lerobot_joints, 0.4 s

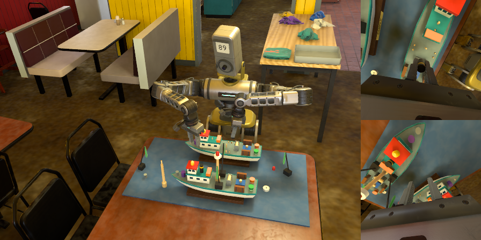R joints 114 25 -100 76 -63 96 82, 484 -109 243, -9 6 -99, -51 -86 -1, 35. L joints 118 35 -99 126 -69 73 7, 311 56 190, 2 -16 -99, -99 -15 0, 16. Torso joints 316. Base. Camera 1723 229 1212, -80 -26 -55, -27 96 -6
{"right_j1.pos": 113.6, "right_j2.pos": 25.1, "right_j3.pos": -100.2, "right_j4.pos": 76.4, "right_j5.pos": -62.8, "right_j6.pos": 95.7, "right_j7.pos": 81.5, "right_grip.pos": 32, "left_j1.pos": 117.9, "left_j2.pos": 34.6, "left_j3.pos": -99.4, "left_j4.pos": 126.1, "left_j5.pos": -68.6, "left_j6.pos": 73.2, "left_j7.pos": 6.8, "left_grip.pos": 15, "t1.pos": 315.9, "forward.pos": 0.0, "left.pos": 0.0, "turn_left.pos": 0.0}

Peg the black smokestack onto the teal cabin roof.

{"right_j1.pos": 111.7, "right_j2.pos": 27.8, "right_j3.pos": -102.4, "right_j4.pos": 64.0, "right_j5.pos": -69.4, "right_j6.pos": 97.5, "right_j7.pos": 64.8, "right_grip.pos": 32, "left_j1.pos": 116.7, "left_j2.pos": 16.1, "left_j3.pos": -96.6, "left_j4.pos": 115.0, "left_j5.pos": -67.4, "left_j6.pos": 70.7, "left_j7.pos": 6.9, "left_grip.pos": 0, "t1.pos": 315.6, "forward.pos": -0.1, "left.pos": 0.0, "turn_left.pos": 0.0}
